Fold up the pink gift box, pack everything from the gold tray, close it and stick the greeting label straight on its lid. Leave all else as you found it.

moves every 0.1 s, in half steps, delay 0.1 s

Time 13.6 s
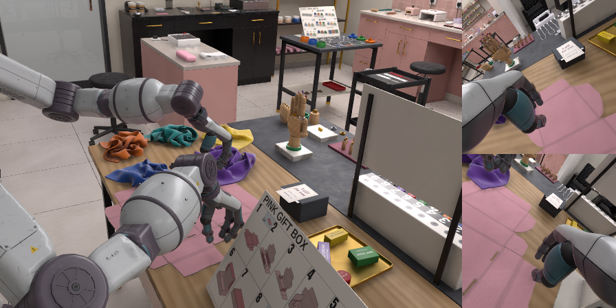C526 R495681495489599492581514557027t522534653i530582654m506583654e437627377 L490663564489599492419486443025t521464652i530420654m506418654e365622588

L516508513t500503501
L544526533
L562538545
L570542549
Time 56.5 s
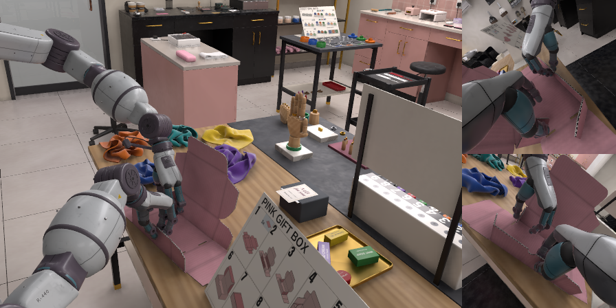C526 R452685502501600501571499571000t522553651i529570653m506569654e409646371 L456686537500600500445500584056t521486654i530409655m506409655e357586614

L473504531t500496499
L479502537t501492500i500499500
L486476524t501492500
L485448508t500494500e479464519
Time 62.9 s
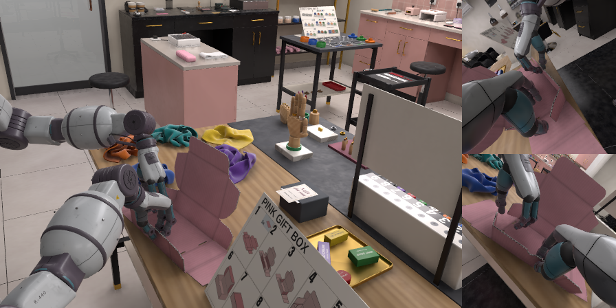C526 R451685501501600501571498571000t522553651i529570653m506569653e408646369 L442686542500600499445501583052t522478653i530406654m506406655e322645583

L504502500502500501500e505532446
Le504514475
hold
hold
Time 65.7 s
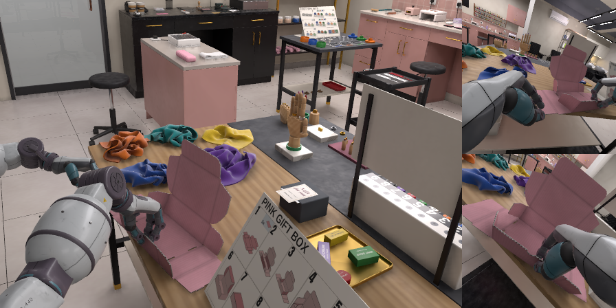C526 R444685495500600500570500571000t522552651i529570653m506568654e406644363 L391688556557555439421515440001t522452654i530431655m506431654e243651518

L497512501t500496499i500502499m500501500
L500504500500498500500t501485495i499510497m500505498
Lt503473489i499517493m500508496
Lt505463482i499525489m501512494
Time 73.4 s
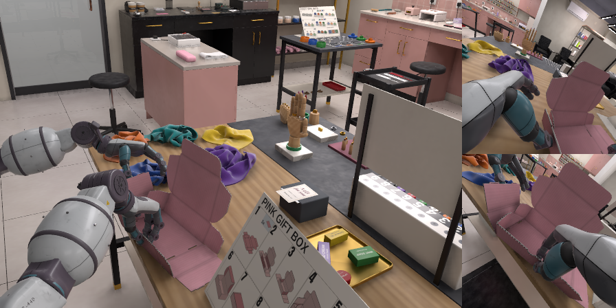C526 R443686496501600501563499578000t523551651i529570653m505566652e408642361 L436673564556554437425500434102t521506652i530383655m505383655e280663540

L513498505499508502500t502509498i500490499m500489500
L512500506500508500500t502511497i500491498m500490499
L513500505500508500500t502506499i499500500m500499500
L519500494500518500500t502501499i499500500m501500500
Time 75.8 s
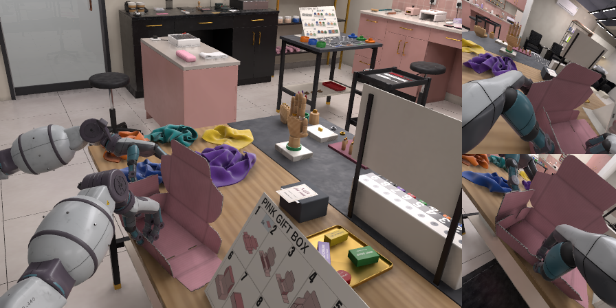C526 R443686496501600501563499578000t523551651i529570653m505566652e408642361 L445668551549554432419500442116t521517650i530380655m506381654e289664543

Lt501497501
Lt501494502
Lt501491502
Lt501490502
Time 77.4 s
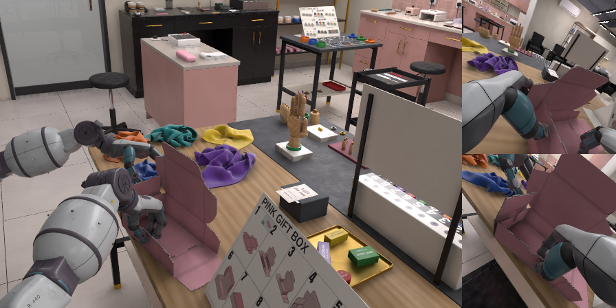C526 R445686497500600500563500578000t523551651i529570653m505566652e409642363 L442667548551554434421500439071t521484653i530386655m506399655e286665538

L492500489500496500500t503470495i500530498m500507498
L490500488500496500500t503470494i500522497m500509498
L495502488500492500500t502471492i500524495m500517497
L502506483499486502500t498518504i500498501m500503502e494506459
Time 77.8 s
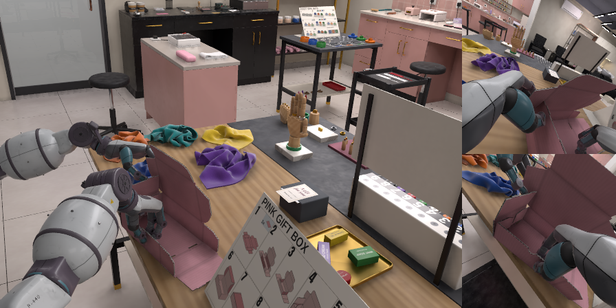C526 R445686497500600500563500578000t523551651i529569653m505566653e409642363 L440667546554554436423501436026t524455648i530410654m506406653e283665534

L506508479499484502500t498527506i500493502m500498502e497506453
L508508475499484502500t498533506i500489502m500493502e499506448
L509504482500488500500t500519502i500494501m500496501e496502478
L505502489500494500500t500512501i500498500e486494527
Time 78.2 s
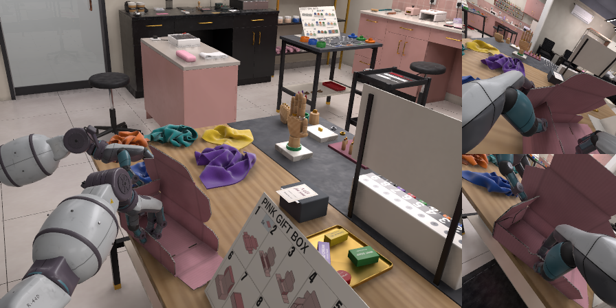C526 R445686497500600500563499578000t523551651i529569653m505566653e409642363 L441667543561554442431500427052t521476653i530405655m506403655e282667524

L502504496i500501499m500501500e481488555
Li500502499m500503499e484486563
Lt500502500i500502500m500504499e485484564
Lt500500499m500505499e486482563
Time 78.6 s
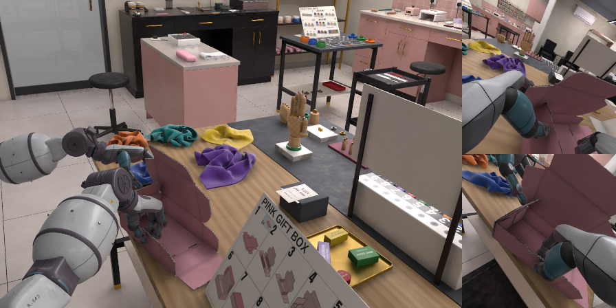C526 R445686497500600500563500578000t523551651i529569653m505566653e409642363 L441667543562554443432500426060t521484654i530405654m506402655e279665533

Lt500499499e490482560
Lt501497500m500506499e491480558
L502504496t501496500e494484548
L507506495499492502500t500496500m500507499e502502496
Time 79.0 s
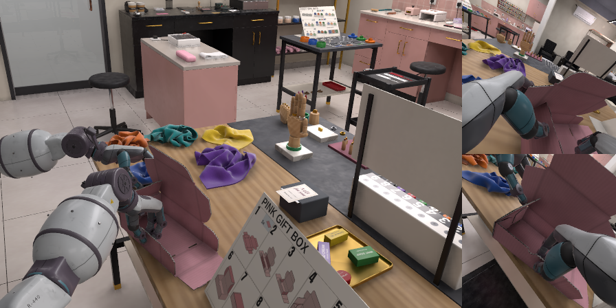C526 R445686497500600500563500578000t523551651i529569653m505566653e409642363 L441667543562554443432501426058t521483653i530405655m506403655e276661546

L510510489499484502500t500496500
L514510485500482500500t500495500m501507499
L516514481500480500500m501508499
L520526483499476502500t501496500e524524395
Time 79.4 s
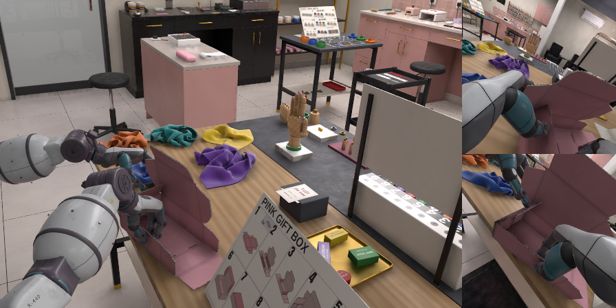C526 R445686497500600500563499578000t523552651i529569653m505566653e409642363 L443668542568554450440500420054t521479653i530405655m506404655e278663539

L524536483499474502500m500508498e525518407
L524540488500482500500e519510454
L521538493e512502499
L516540499
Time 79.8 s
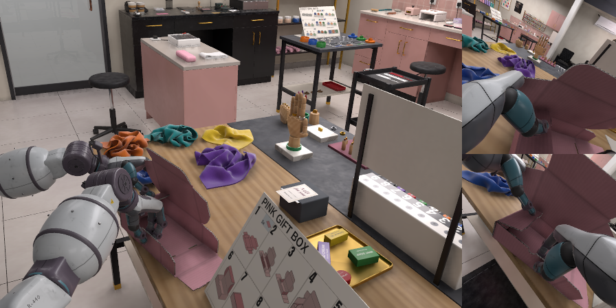C526 R445686497500600500563499578000t523552651i529569653m505566653e409642363 L447674540574554460452500412049t523477653i530406655m507408654e282667524

L515534501501500503500t498500500m499502500
L511526496
L509514496t497500500m499500501
Lm500499500
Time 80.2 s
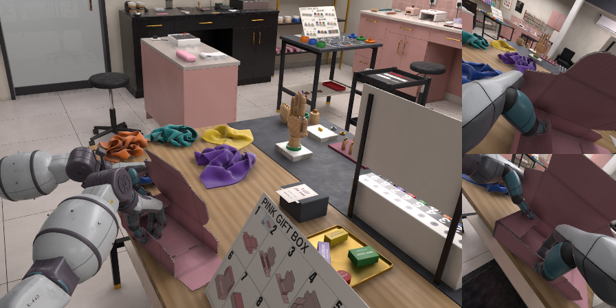C526 R445686497501600500563499578000t523551651i529569653m505566653e409642363 L449678541574553460452500412049t523477653i530406655m506409654e282666525

hold
R500514500t502523490i500486494m501494497 Lt496500500m500498500
R500510500t501508497i500495498m500498499 L504506496
R500504500t500499500i500501500m500501500 Lt496501499m500498500
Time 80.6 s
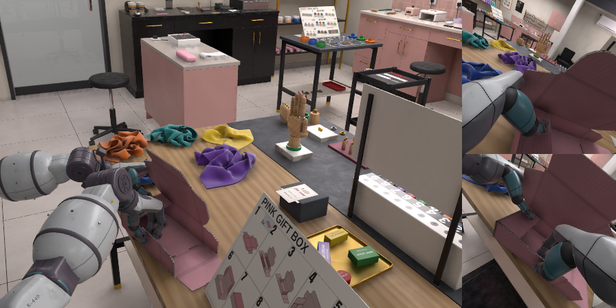C526 R445686497500600500563500578000t523551651i529570653m505566653e409642363 L449678541574554460452500412050t523477653i530406655m506408654e283667525

hold
R500500500m500501500 L504504497t496502499m500499500
R499478502t500500499i500501500m500501500
R498456504t500498500i500503500m500503500 L501504498502498501500t496501500
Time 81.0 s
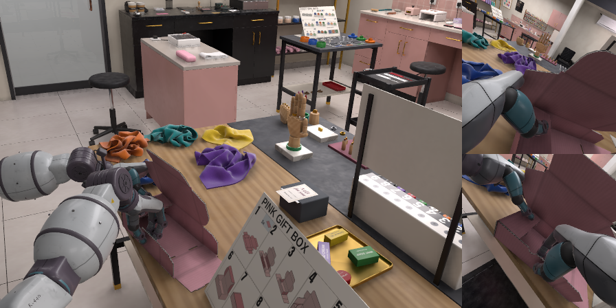C526 R445685497500600500563500578000t523549652i529571653m505568653e409642363 L449678540574554460452500412052t522478653i530406655m506406654e283667525

R498444504t499491500i500509500m500509500 Lt496501500
R494446504501500498500t499493501i500505501m500506501
R473452509507506486500t499491501i500507501m500507501
R452462516514512473500t499492501i500507501m500508501 Lt498501501
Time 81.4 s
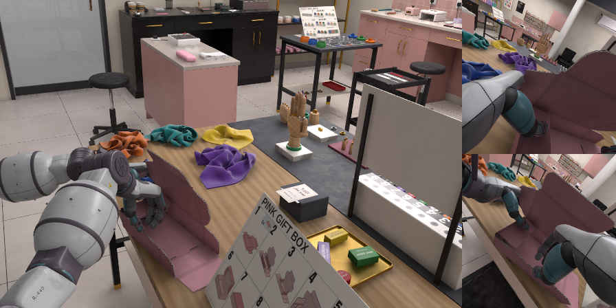C526 R444673498503600501563497577014t522542652i529578654m505575653e412641364 L450678540574554460453500412052t520478653i530406655m506406654e283667523

R439484532517516466500t499490501i501511501m500511501
R438504552518516464500t500492501e407564534
R440520561518516464500i501504500e398564543
R445526564519516463500m501502500 L500504500t499501500
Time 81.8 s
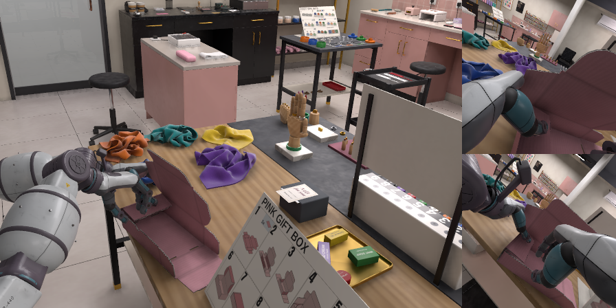C526 R433670507527596513568472568035t521532653i530589655m505585654e397650368 L449679540574554460453500412052t520478654i530406655m506406654e283667524

R445528564519514463500t500499500i500498500
R447528561517512466500i500498500
R464530540512508477500 Lt499500499
R484532519e474508512
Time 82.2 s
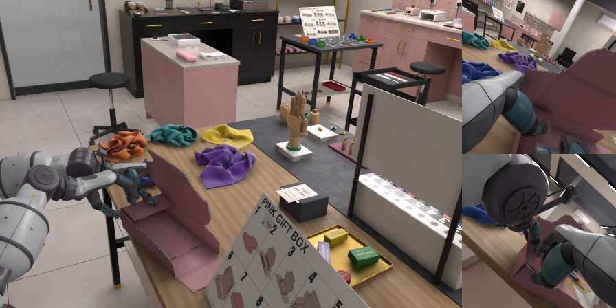C526 R423675520550584521565448555036t522530653i530587654m506586654e374662378 L449679540574554460453500412053t521479654i530406655m506406654e283667523

R497534505e496500498
R500534500e497500496 L499502502t499500500
R498522499 L487490518t499499500
Ri500498500 L472480537
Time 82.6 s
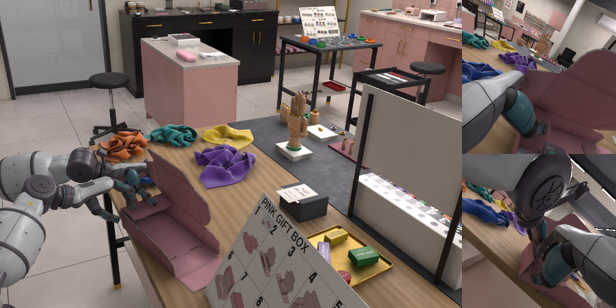C526 R423680521553582522563445554037t522530653i530589654m506586654e371663379 L449679540574554461453500412053t521479653i530406655m506406654e283667524

L469474549500498500500t500499500
R504512502i500494500 L468476546t501500500e469486543
Ri500494500 L461476534e460482540
Ri500494500 L452476528
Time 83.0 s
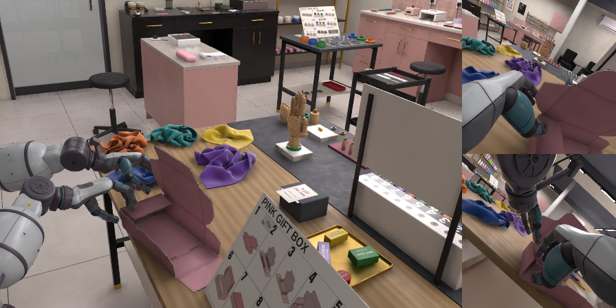C526 R422680521553582523563444554037t522530653i530589655m506586654e370663379 L441673550574555462454500411052t521478653i530406655m506406654e277664531

Ri500493499 L448478523
L450482519503504499500t500498500i500503499m500501500
Ri500492499 L470482512521524499500t500499500i500502499m500499500e460470561
L492482498539548497500t501490499i500507499m500503500e480462597
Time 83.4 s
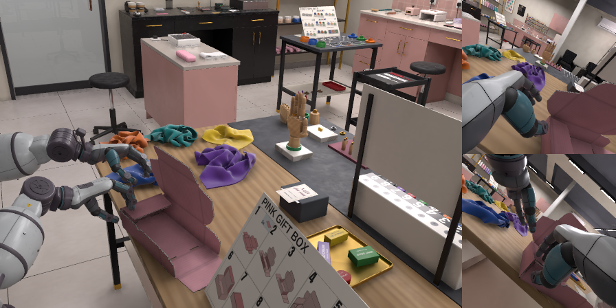C526 R422680521553582523563444554037t522530653i530589655m506586654e370662379 L430668554573555461451503413051t521478653i530407654m506406654e265660538

Ri500491499 L503486490548558497500t500499500i500500501m500501500e493454620
L505488487549560496500t500498500i500500501e504446630
Ri501491498 L509494482549560496500t501487498i500508499m500505499e521446627
L520496479549558496500t500500501i500501499m500501500e541442633
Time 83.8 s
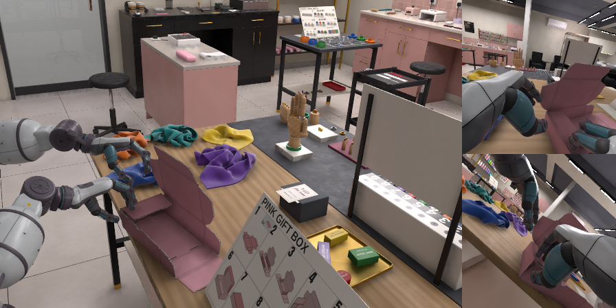C526 R422680521553581523563444554036t522530653i529588655m506586654e370662379 L430666551557570456421530446046t521474653i530409655m506408654e263651560

L525500477548558497500t500497500i500503499m500501500e559426646
Ri500490498 L523504476548560497500t499507501i500495501m500499501e568430626
Ri500489498 L522504475547560497500e573438600
L519506471547560497500e579438592
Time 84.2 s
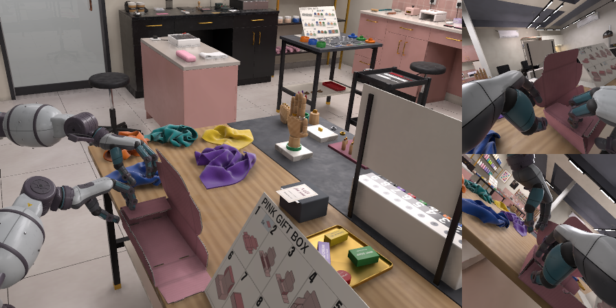C526 R423680522553581523563444554036t522530653i530588655m506586654e370663379 L433667546541584464410543498041t521472653i530411654m505410654e274638586

Ri500489498 L515506474548560497500e585436585
L512514472549560500500e586448566
Ri500488498 L511512474548560497500e585462545
Ri500488498 L509516473548560497500t500501500
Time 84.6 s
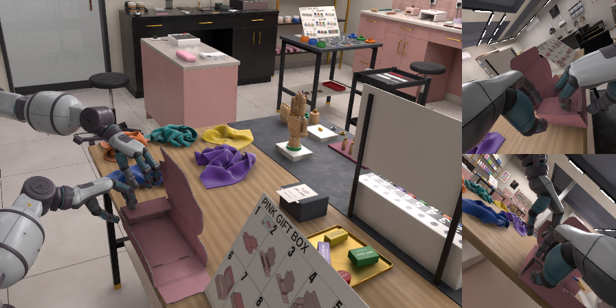C526 R423680522553581523563444554036t522530653i530588655m506586654e370663379 L436669541531593482421536550044t521474653i530410655m506410654e291627602

Ri500488498 L512536472534542499500t500502500i500499500m500499500
Ri500487497 L520556474513518502500t501500500i500501500m500501500
L516560481507504508500t500499500
L512544490515500514500i500502500
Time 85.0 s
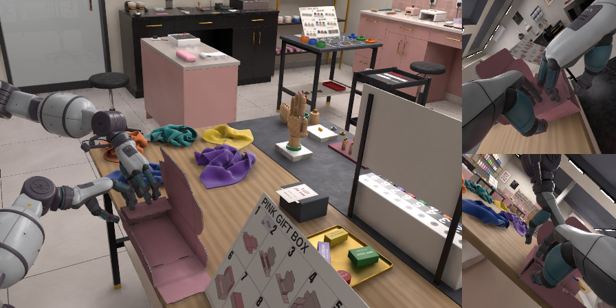C526 R423680521553581523563444554036t522530653i530588655m506586654e370663379 L438679536528596494436523574045t521475653i530410655m506410654e304626604

Ri501487497 L506536496522500518500t500496500i500504500m500504500
Ri501487497 L503540499525500522500t500495500i500501500m500499501
L500532500518500518500i500499500
L504508502t500499500i500502500m500501500
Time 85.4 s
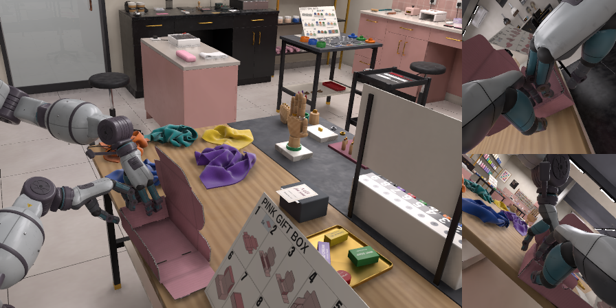C526 R423680521553582523563444553036t522530653i530586654m506586654e370663379 L439686535516598508435504576039t521470653i530412655m506411655e313630601

Lt500497499i500506499m500502499
Lt500496499i500507499m500503499
Li500506499m500503499
Ri500489498
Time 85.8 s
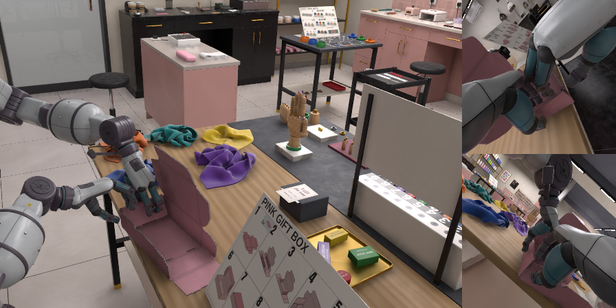C526 R423680521553582523563444554035t522530653i530585654m506586654e370663379 L439686535514599510435502576033t522467652i530415654m506412654e315630600

L499502502502500501500
Ri500490498 L498510504508500506500t500499500m500501500
L498518504512500511500
L497518501512500511500t500499500i500503500
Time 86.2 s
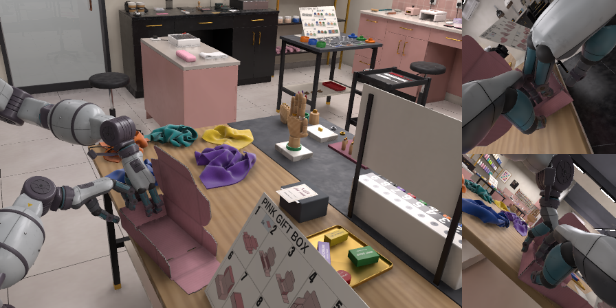C526 R423680521553582523563444554035t522530653i530585654m506586654e371663379 L439688536511598513435497576030t522465652i530416654m506414654e316630600

R498508499 L496512500509500509500t500499500i500503500m500501500
R498492499i500491498 L496508503506500505500t500498500i500503500
R500476500 L502506505502500501500i500504499m500502500
R502478501i500499500 L502502505494500495500t500498500
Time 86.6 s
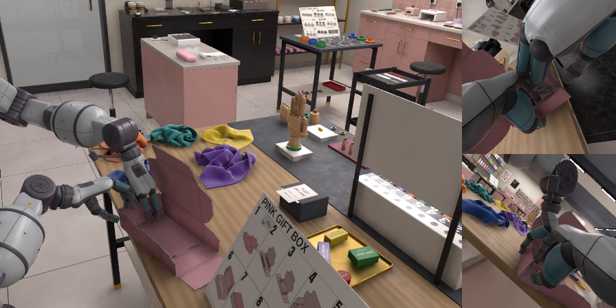C526 R422679521552582522564445554031t522530653i530578653m506586654e370663379 L438690536506598519435490575028t522465652i530418654m506415654e320631599

Ri500507502 L499498506488500489500t500497499m500502500
Ri500509502 L496500504485500486500t500495499i500504500
Ri500507501 L496500503483500485500t500494499m500502500
L494502504478500482500t501494499i500506499
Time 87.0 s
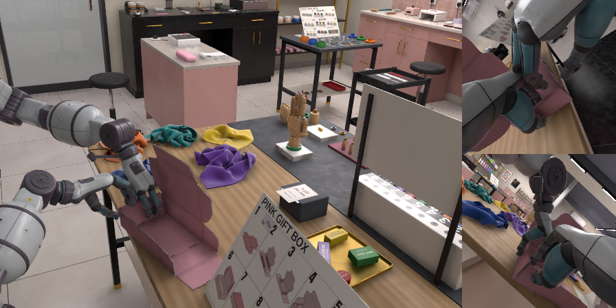C526 R423676521552583522564445555034t522530653i530584654m506586654e371663380 L438689537514598510435502576026t522464652i530418654m506417654e314630600

L494502504476500481500t501492499i500507499m500502500
L496502504485500486500t501492498i500508498m500503500
L499502502t501492498i500508498
L501504498498500499500t501491498i500509498m500503500
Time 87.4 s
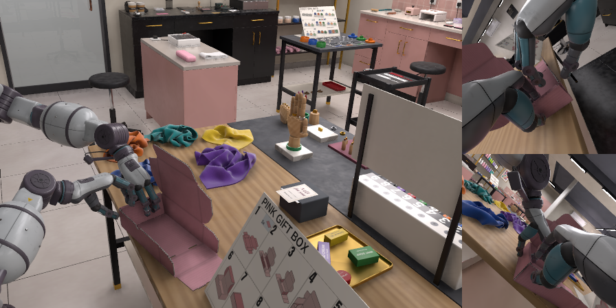C526 R423676521552583522564445555035t522530653i530586654m506586654e371663380 L438689537525597498436518575019t522460652i530421654m506420654e306629602

L501502498t501491498m500503499
Lt501490497i499509497
Lt501488497i499510497m500504499
Lt501487496i499511496
Lt502487496i500512496
R500500500 L498502499t502485496i500513496m501504499
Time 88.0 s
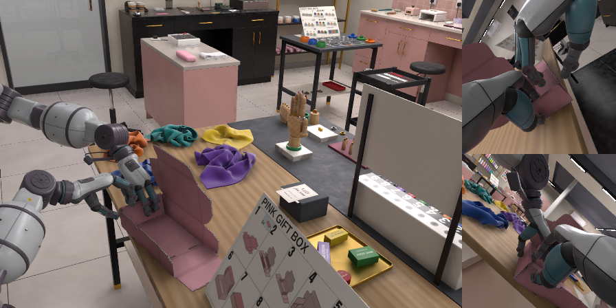C526 R423676521552583521564446555035t522530653i530586654m506586654e371663380 L438689537525597497436519574016t521459652i529422654m506422654e306629601

L496500498
Lt502484495i500514496m500504498
R500500500 Lt502482494m500505498
Lt502481494i499516495m500506498
hold
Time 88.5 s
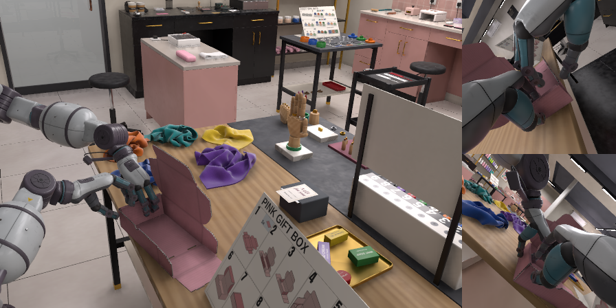C526 R423676521552583521564446555035t522530653i530586654m506586654e371663380 L438689537525597497436519574016t522459652i530423655m506422654e305629602

L501500494509500509500t501490497i500508498m500503499
L501496485527502522500t501500500i501500500m500499500
L504496484533502528500t501500500i501499500
L505500487529500523500t499500500
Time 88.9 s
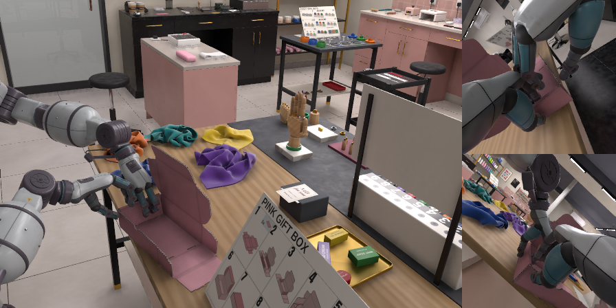C526 R423676521552582521564445554034t522530653i530586654m506584654e371663380 L437689536516598508435504576018t522461653i530422655m506423654e310630601

Rm500503501 L500506491520500514500t500488497i499509497m500503499
L493506496t502474492i499519494m500508498
Rm500504501 L489506499t504463485i499526490m501512496
L495506502
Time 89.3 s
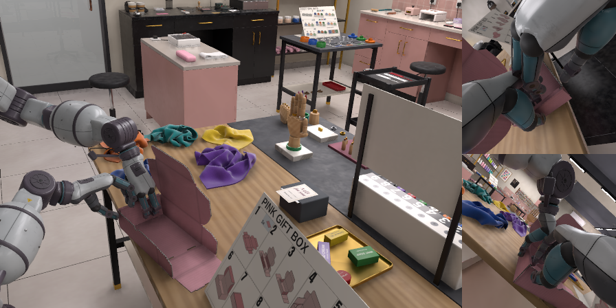C526 R423676521552582522564445554034t522530653i530586654m506584654e371663380 L437689535507598517435491576017t522460653i530422654m506423654e319631599

L499506502501500498500
Rm500504500 L499504502494500490500t504469486i499522491m500508496
Rm500504500 L495502502489500486500t504473488m500508497
L492500503488502485500
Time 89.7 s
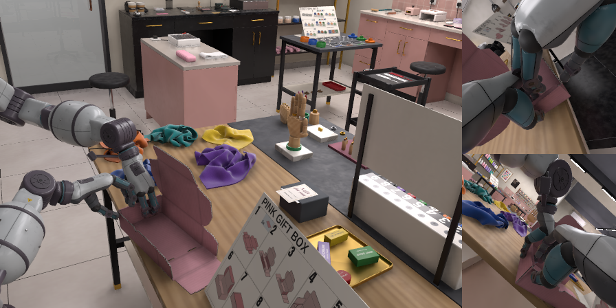C526 R423676521552582522564445555035t522530653i530586654m506585654e371663380 L437689536510599514434496575003t522452651i531428653m506427652e317631600

Rm499504501 L492500503482502482500
L491502504476502477500
Rm499504501 L493502505480502478500
Rm499504501 L494502504489502486500i497521491m500510495
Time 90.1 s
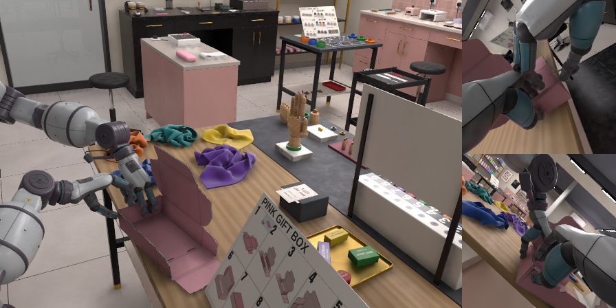C526 R422676521553582522563445555035t522530653i530586654m506586654e371663380 L437689536521598500435514575003t522451650i532428653m507426653e308630601

hold
hold
hold
hold
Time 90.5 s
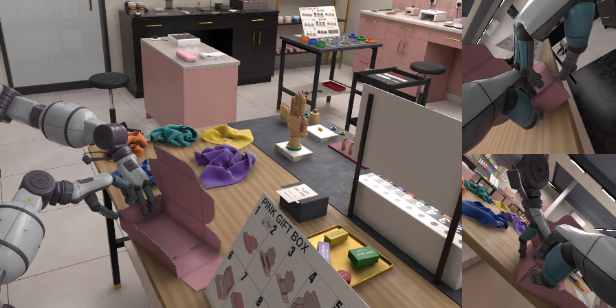C526 R423676521553582522563445554036t522530653i530586654m506587655e371663380 L437689536524597497436518574003t521450650i528427654m506427653e305629602

hold
R502506492499496502500 L498502499t504481492i501518493m500507496
R502512483499492502500 L498504499t503487495i501514495m500505497
R503522486m500501500 Lt503493498i501510497m500503498
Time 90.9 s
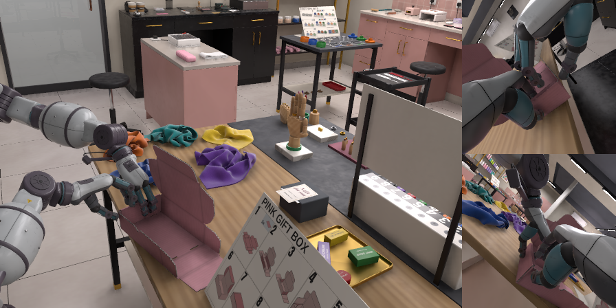C526 R423677520552583522563446556037t522530653i530586654m505589655e371662379 L436690536524597497436519575003t521450650i529427654m506426653e305629602

R501530494m500498500e504494488 Lt502497500i500508498m500503499
R498522499m500497499e502498496 Lt502499500i500506498
Lt502499500i500505498
Lt501499500m500501500
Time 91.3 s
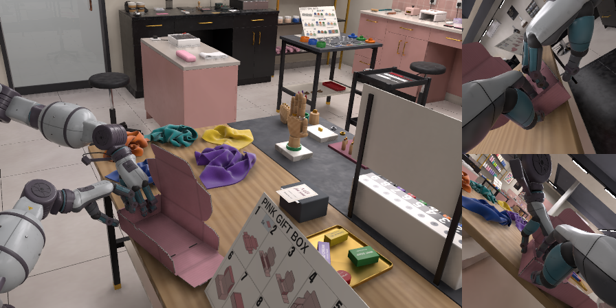C526 R423681519551583523562446557036t522530653i530587655m505587655e372661375 L436690536525597497436519575005t522453651i530428654m505427653e305629602

Lt501497500i500504499m501501500
Lt501497500
Li500502500
Lm500502499
Li500503499
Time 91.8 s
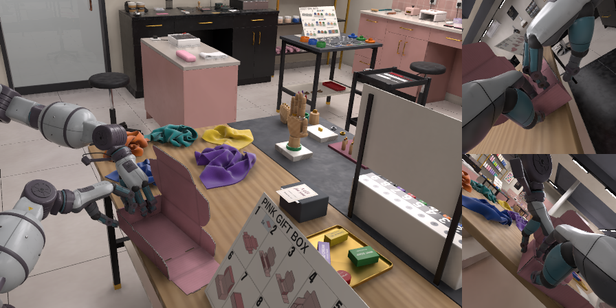C526 R423682519551583523562446557036t522530653i530586654m505587654e372661375 L436690536525597497436519575006t522455652i530429654m506427653e304629602

hold
R502494501
R502480501
R497474505500502500500
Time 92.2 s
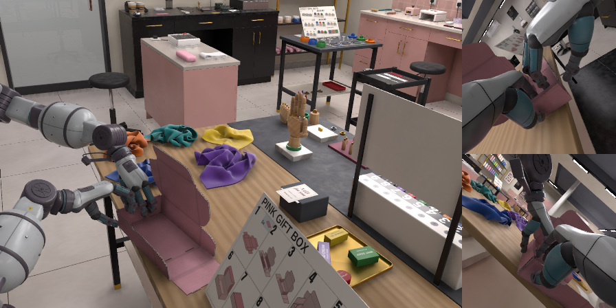C526 R423681519551583523562446557036t522530653i530586654m505587654e373661375 L436690536525597497436519575006t522454652i530429654m506427653e305629602

R487482518500508500500 Lt501497499
R481496524500512500500
R487508516
R497514505
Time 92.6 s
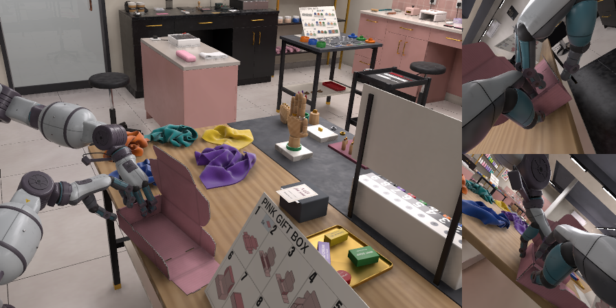C526 R421678522552583521565446554036t522530653i530586654m505587654e368663381 L436690536525597497436519575006t522455652i530429654m506427653e305629602

R503520499
R501518498e503500499
R501516498e504500500
Re504500502
